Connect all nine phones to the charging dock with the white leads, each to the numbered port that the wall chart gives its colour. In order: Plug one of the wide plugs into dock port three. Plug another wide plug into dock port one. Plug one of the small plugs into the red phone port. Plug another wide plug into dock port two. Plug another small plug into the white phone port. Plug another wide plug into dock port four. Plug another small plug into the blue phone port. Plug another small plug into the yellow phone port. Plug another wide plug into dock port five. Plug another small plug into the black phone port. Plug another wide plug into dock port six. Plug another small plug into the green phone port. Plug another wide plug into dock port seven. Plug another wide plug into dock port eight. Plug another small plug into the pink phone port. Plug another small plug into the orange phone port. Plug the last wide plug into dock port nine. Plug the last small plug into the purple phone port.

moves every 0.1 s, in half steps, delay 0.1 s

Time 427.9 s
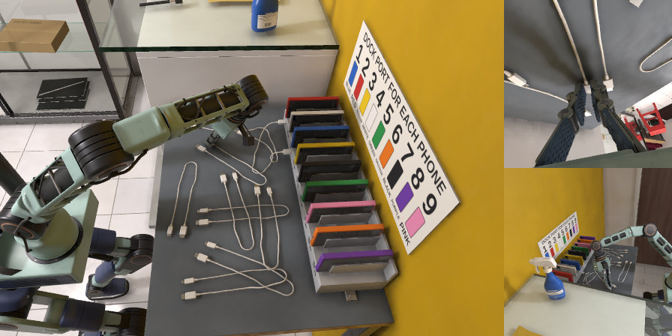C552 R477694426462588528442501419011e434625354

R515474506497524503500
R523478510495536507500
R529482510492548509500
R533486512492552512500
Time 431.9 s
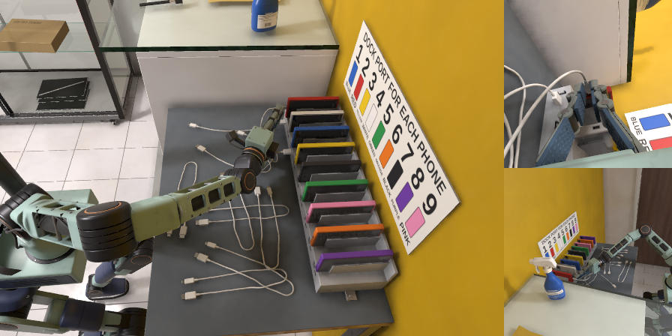C552 R527678441540500592500400500011e440643322

hold
hold
R504500499
R500500497
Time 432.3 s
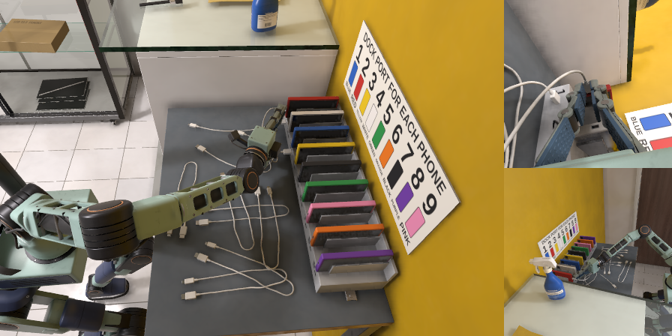C552 R528678441540499592500400500011e441643323

R499500498
R499500498
hold
hold
R500500500500500500514
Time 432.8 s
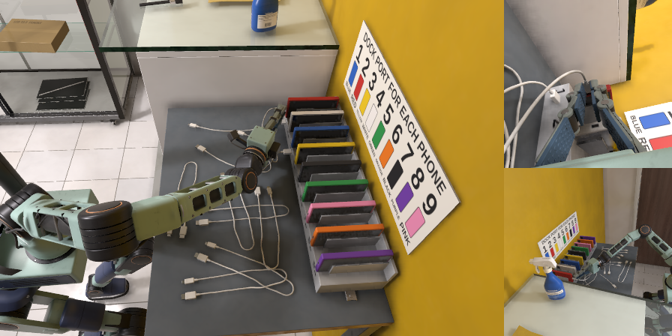C552 R528678441541499591500400499011e440643322

hold
hold
hold
hold
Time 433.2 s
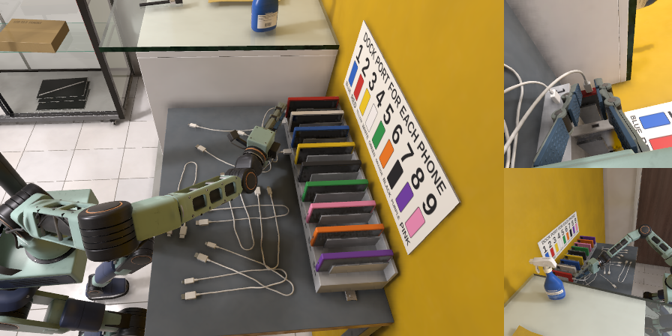C552 R528678441541499591500400499025e440643322

hold
R495500491
R491500482497498500500
R486494470494494499500
R482490468489488499500
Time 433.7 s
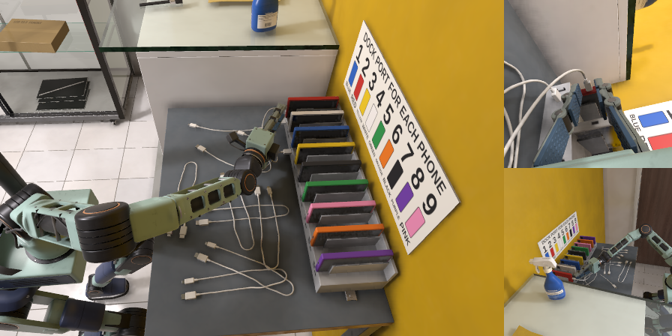C552 R527678439540500592500400500025e439642321

R481482474479478496500
R482476484469470494500
R484472490462464492500
R484470493463462489500
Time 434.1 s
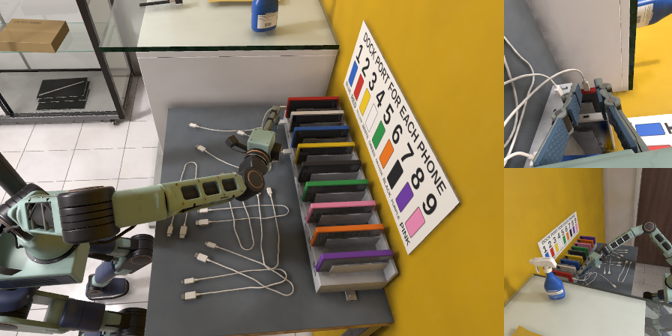C552 R523675433529510595496401512025e434632326

R482472494462460487500
R481476495465460485500
R479486496466460484500
R476498496468460482500
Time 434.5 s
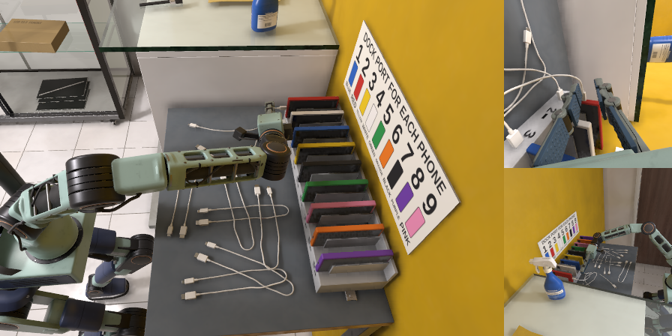C552 R519668431501539592478410538025e436629339

R473506496471458480500
R471510495474456477500
R471512495476456476500
R469512497477456475500
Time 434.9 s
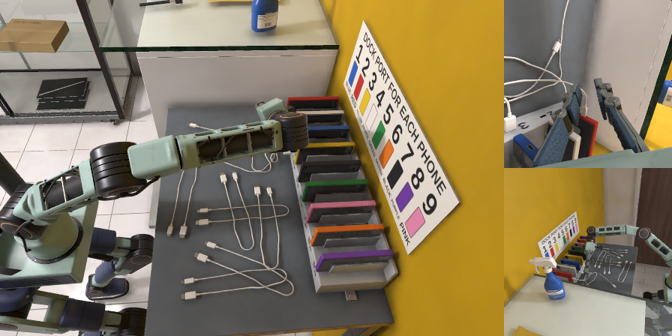C552 R513669429482560578452425546025e442634350

R466514496479456474500
R463516496481454474500
R464514493486454473500
R464514493489454473500
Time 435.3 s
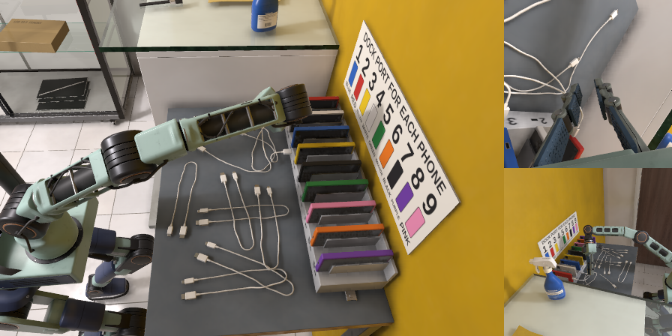C552 R506672428473575560425445536025e443636359

R461514493489454473500
R461516493491454473500
R461516493496452475500
R460518489497452474500
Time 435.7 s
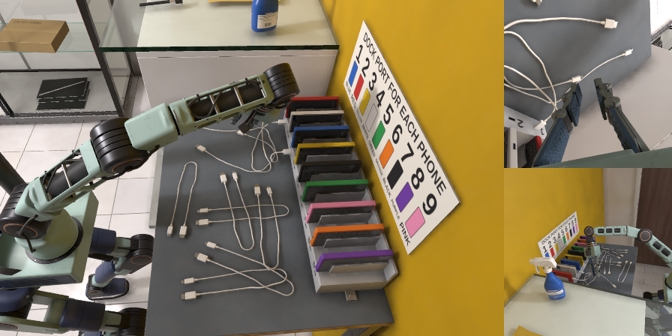C552 R498675427472585544407465509025e438630361

R460518489500452477500
R457516488501450479500
R460518489502450480500
R457518488503450482500
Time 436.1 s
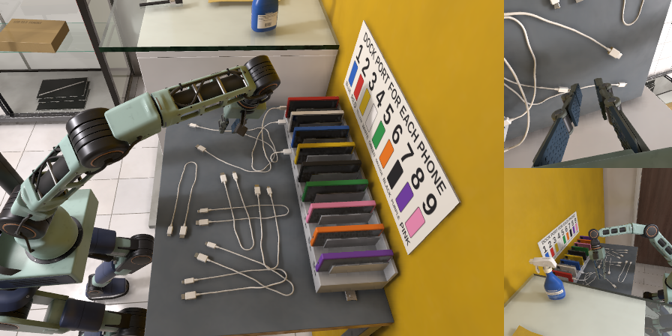C552 R489679425474591533405482473025e431622359

R457520488505448483500
R459520487504448486500
R460518489504452489500
R463516489504456492500
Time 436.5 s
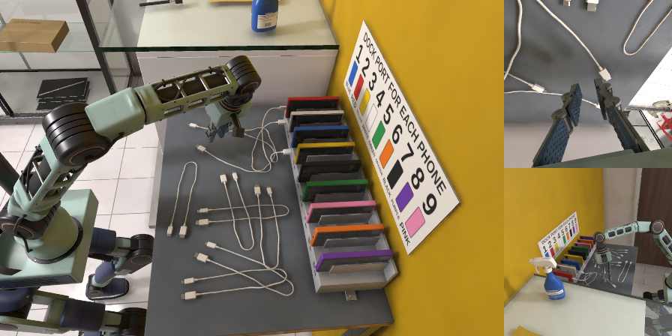C552 R479684422474593525422495438025e424617355

R471512493503466495500
R482508497503478497500
R493504498
R499502498500496500500
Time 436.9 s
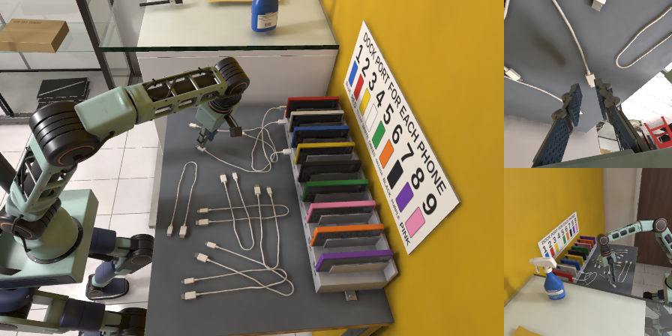C552 R473686420473594521441501420025e422615353

hold
hold
R496512498
R495524497500498500500
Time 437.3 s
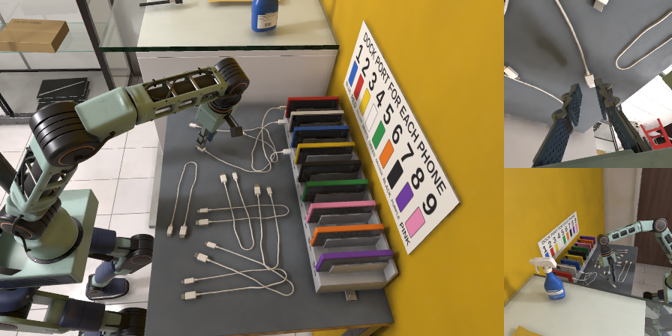C552 R473687420473594520442501418025e422615353

R496528498
R496528501
R497524500
R499516498
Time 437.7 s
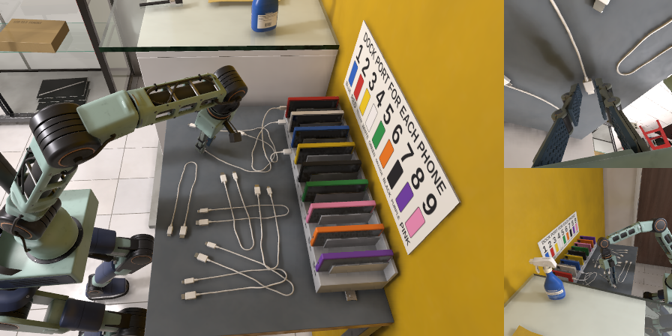C552 R472692420473594520443501418025e422615352

R500508500
hold
hold
R500500500500500500475
hold
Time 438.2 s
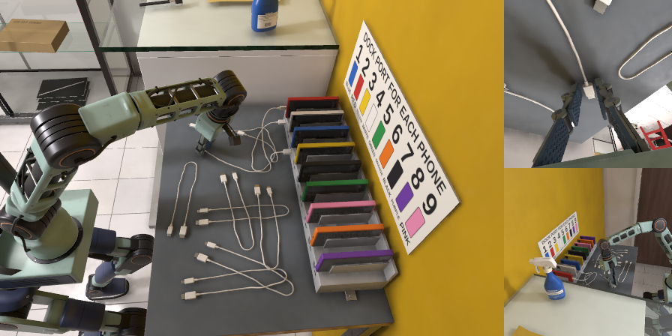C552 R471695420473594520443501418025e422615352

hold
hold
hold
hold
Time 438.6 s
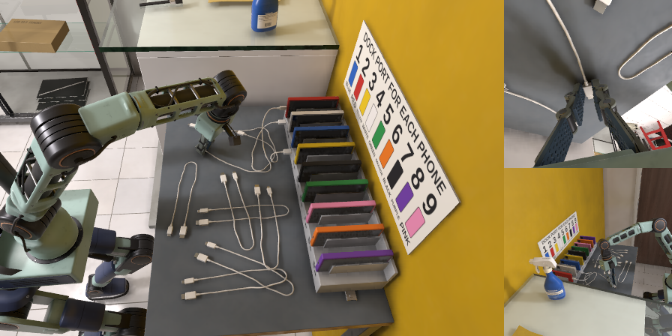C552 R471695420473594520443501418015e422615352

hold
hold
R500492500
R503484500501502502500
R508476501500510500500
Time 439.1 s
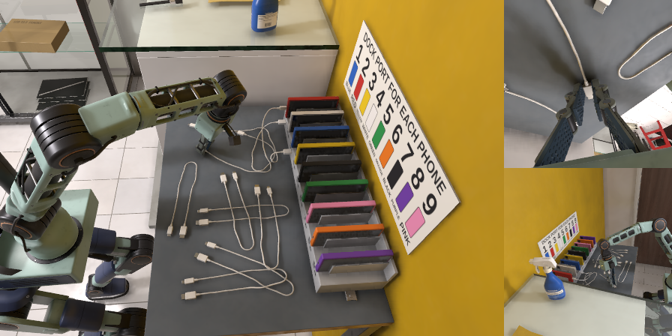C552 R471694420473594520443501418015e422615352

R517474502500522500500
R525476503500536500500
R535478505500548500500
R538480505500552500500
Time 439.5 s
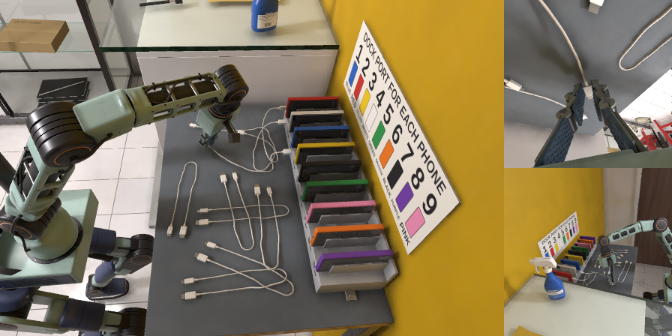C552 R475689420476594525430501429015e421614352

R539482507500554500500
R541482506500554500500
R539482507502554499500
R538482508502554499500
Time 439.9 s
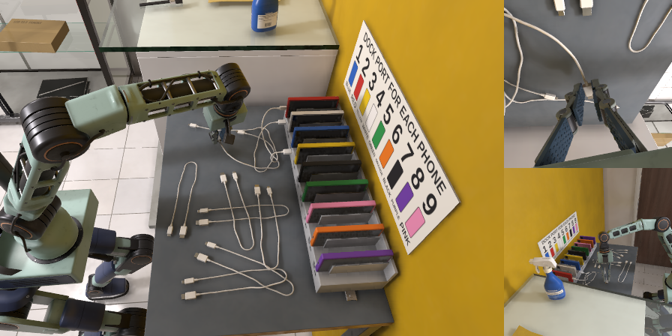C552 R484685421487594532407500462015e418612353

R538482505500556500500
R539482507500556500500
R538482508500554500500
R539480507500554500500
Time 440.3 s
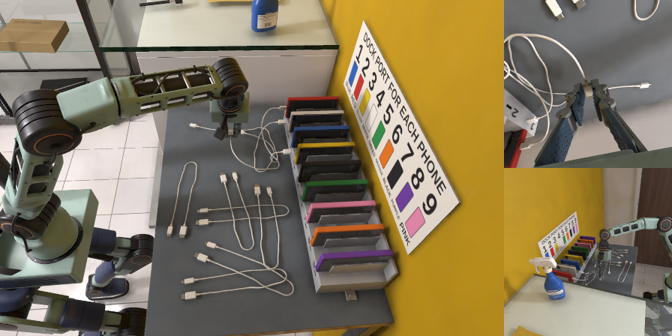C552 R492681423501594535400500504015e415610356

R539482507499552498500
R540488509500554497500
R539496510502556499500
R536506510500554500500
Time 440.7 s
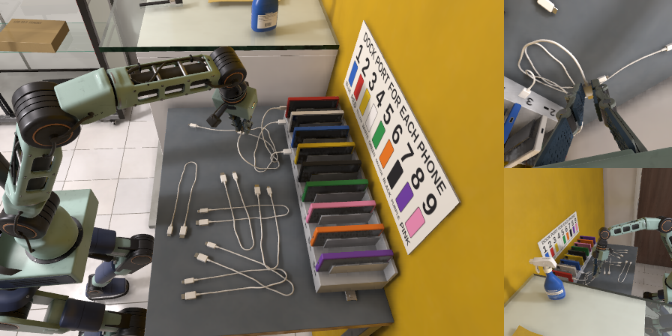C552 R501677425516594532410500544015e413609360

R536516510500554500500
R539522510499556498500
R538522508499554498500
R537522511502554499500
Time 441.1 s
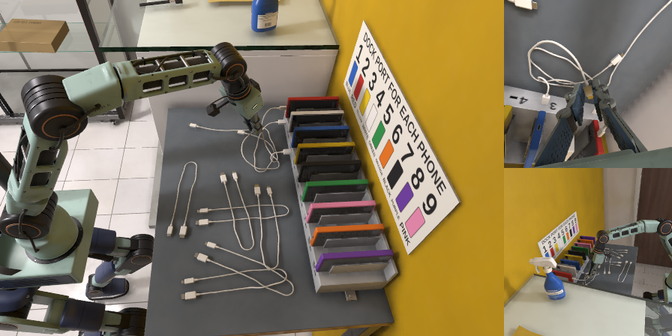C552 R508679427526594525432499573015e415611366

R539522510502554499500
R536524510499554498500
R532526510499548498500
R532522508499536498500
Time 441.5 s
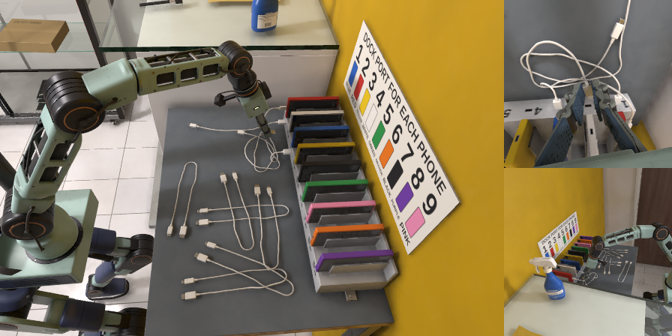C552 R517685429534594511472499596015e419615375

R529516505500524500500
R524508504502512499500
R517502502
hold
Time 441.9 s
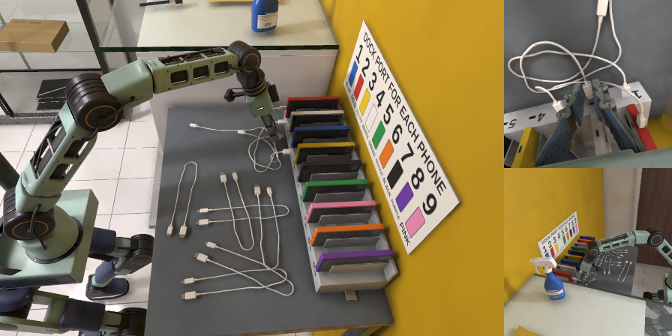C552 R524688431535593504492499600015e424621381

R502500499500500500500
R500500500
hold
hold
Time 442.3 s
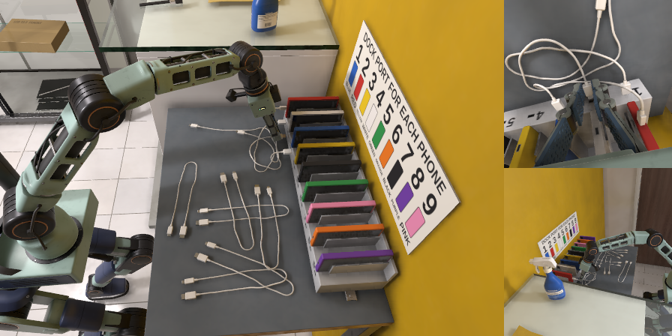C552 R525688431536593504492499600015e425622382

hold
hold
R506500501
R513500500
R518502501
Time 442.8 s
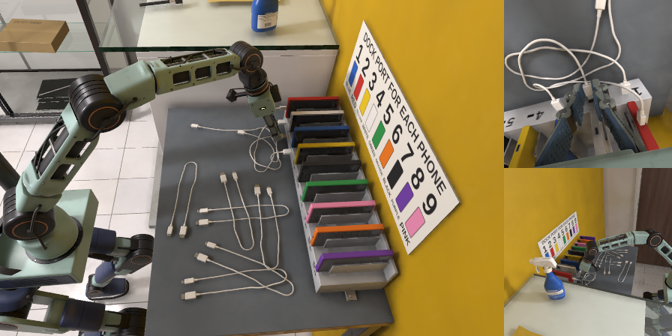C552 R525688431536593504492499600015e425622382

R521502501
R522502502
R525502503499500498500
R522502502
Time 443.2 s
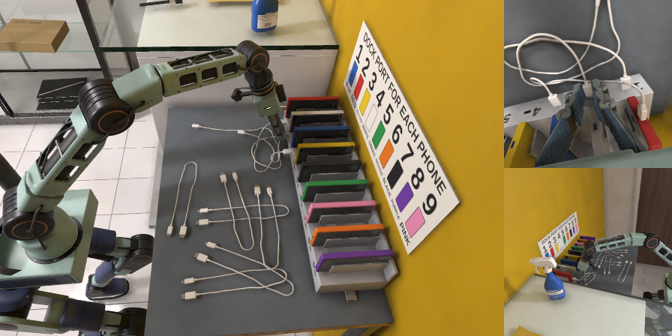C552 R528688431534594503492499600015e429626383

hold
R507502499
R502502499
R500502500
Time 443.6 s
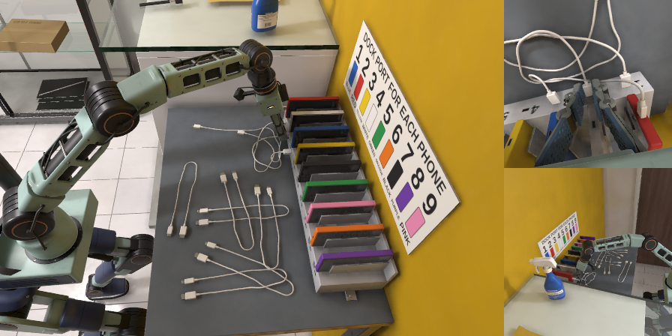C552 R529688431534594503492500600015e430627384

hold
hold
hold
R502502499500500500510
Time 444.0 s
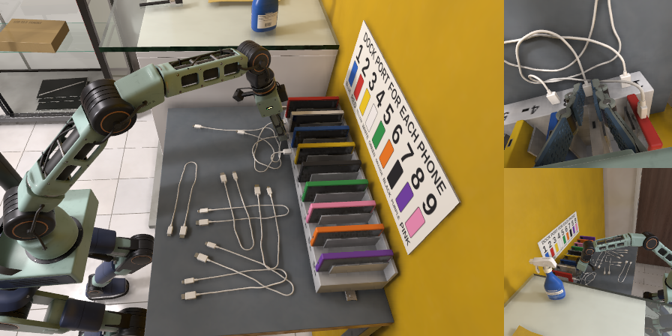C552 R529688431536593503492500600015e429626384

R502502499500500500507
hold
hold
hold
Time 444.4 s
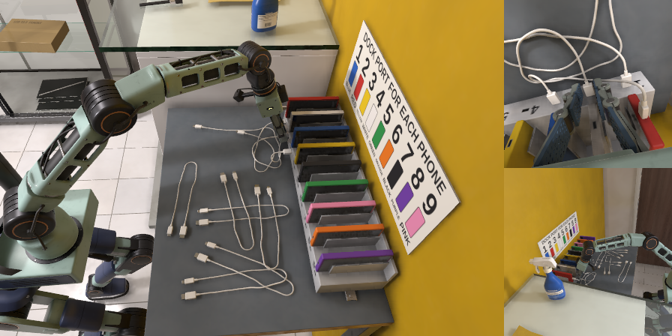C552 R529688431536593503492500600022e429626384

hold
R496490501
R492478499500498500500
R484470490502490499500
R480470478500480497500
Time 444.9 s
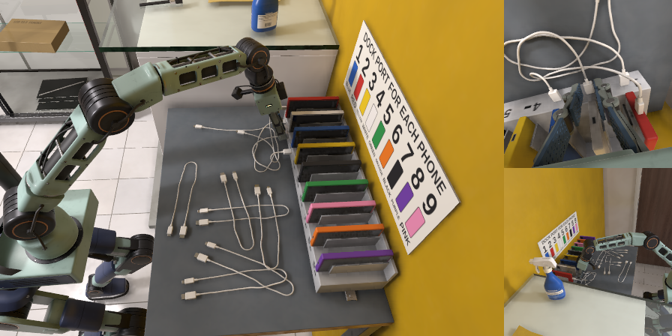C552 R528685431536593504491500600022e428625383

R473478463500466497500
R472492453500454497500
R474500442503446497500
R475502443503444497500e477474424
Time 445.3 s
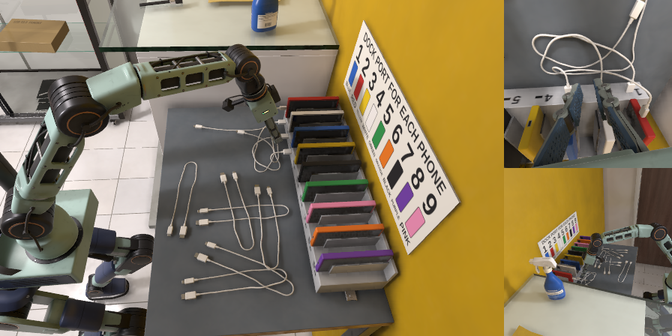C552 R522682422536592514462500593022e421616372

R478504441503444497500
R482504440503442497500
R487502439503442497500
R489504439502442499500
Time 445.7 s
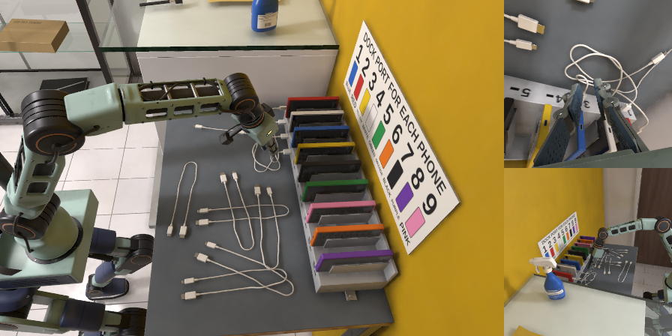C552 R518682408529591530427501568022e416611357

R497506438503442500500
R503506436504442499500
R507508438504442499500
R509510441504444499500
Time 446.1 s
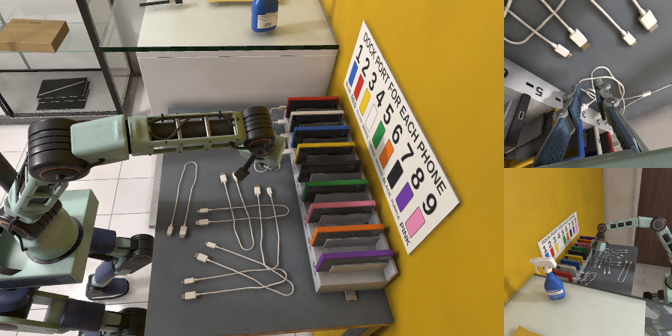C552 R518683394514590542405501531022e422615345

R516514443503446500500
R515512449503450500500
R511512463503462500500
R507508477503476500500
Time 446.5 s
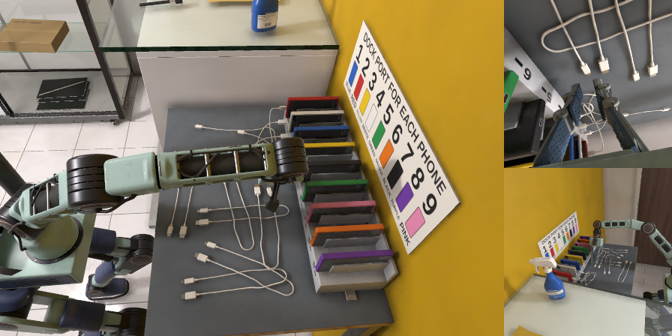C552 R521686382497588547400501492022e435628338

R504504489500488500500
hold
hold
R497512503500496500500
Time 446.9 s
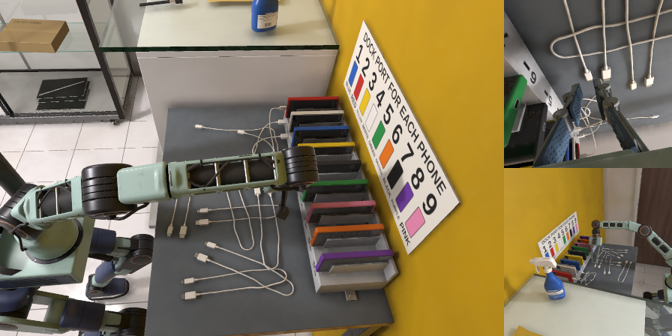C552 R521687380493588547401501484022e439634337

R495524504500494500500
R497528503500494500500
R497526503
R498524501
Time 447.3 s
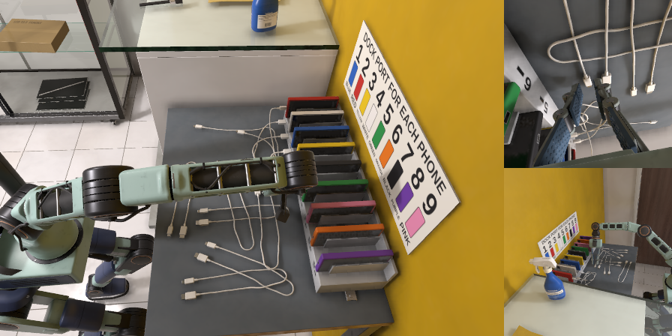C552 R521692381491588546402501480022e440635337

R500516500
R500508500
hold
hold
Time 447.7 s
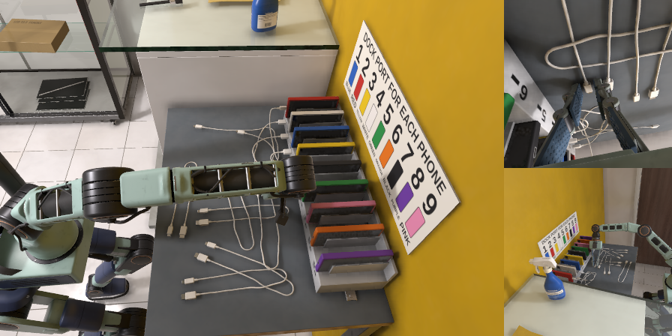C552 R520695381491588546402501480022e440635336

R500500500500500500478
hold
hold
hold
hold
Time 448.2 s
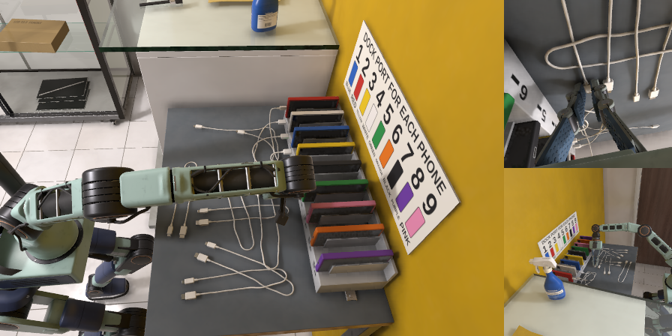C552 R520695381491588546402501480012e440635336

hold
hold
hold
R500492500
R500484503498502501500
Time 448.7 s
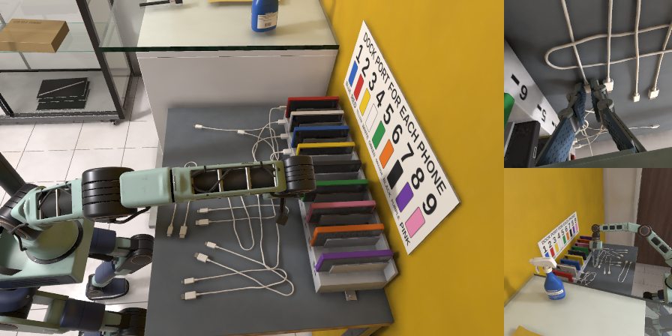C552 R520695381491588546402501480011e440635336

R499476511498512504500
R498472522499524508500
R496472537500536513500
R495478545501546517500
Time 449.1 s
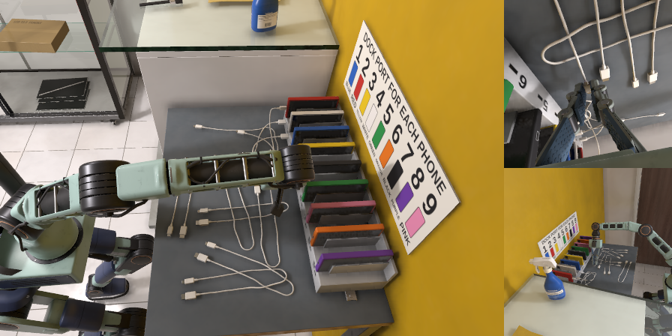C552 R520689384493588547400496493011e439633338

R495482548502550522500
R496482547506550523500
R498484545510548528500
R498484542514548530500
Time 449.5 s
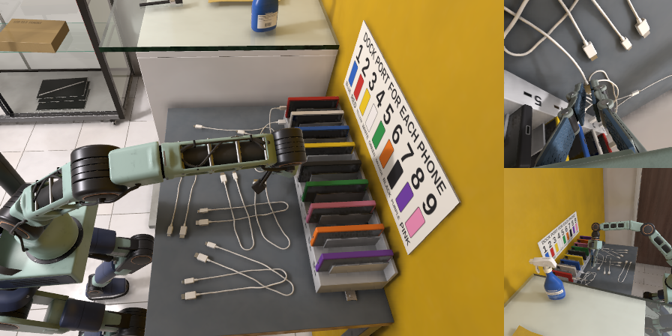C552 R519685395497586551407479529011e435628342

R500488541517546530500
R500488538519544531500
R499488537522542531500
R499488534527540530500
